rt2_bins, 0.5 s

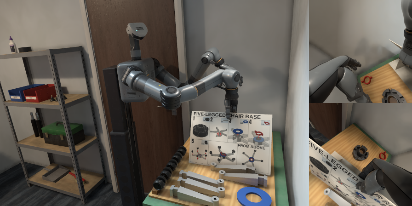R 596 -156 1094, -9 -49 -87, 16 85 -50, 0, tips 16 40 123, 24 53 125, 6 53 124, -13 41 63. L 621 65 1226, 1 -2 -100, -100 3 -1, 96, tips 17 13 122, 29 -106 123, 6 -107 125, -18 -107 121. Base. Camera 538 -1354 1545, -27 92 -28, 96 25 -10

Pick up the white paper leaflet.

0 124 107 148 127 128 128 255 128 128 127 128 128 128 128 128 128 128 129 125 128 128 128 128 128 128 0 128 128 128 128 128 128 128 128 128 128 128 128 128 128 128
